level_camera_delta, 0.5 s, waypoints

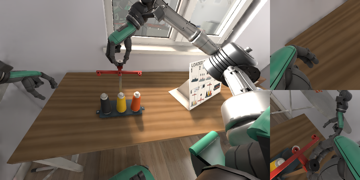R -46 185 358, 0 100 1, -89 0 -45, 21, tips 14 29 124, 23 65 125, 6 66 125, -10 40 65, -21 39 59. L -376 333 297, 22 98 -1, -3 0 -100, 58, tips 15 -10 125, 24 -83 126, 6 -83 126, -10 -40 66, -22 -40 59. Base. Head -28 34. Camera 476, 6 69 72, 100 -9 0

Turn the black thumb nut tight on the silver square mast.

R498498500500629501483t504527490i499486496m499486494r500500495l500501496 L500499501500499500501t500501500i500500500m500500500r500500500l500500500 B500501501
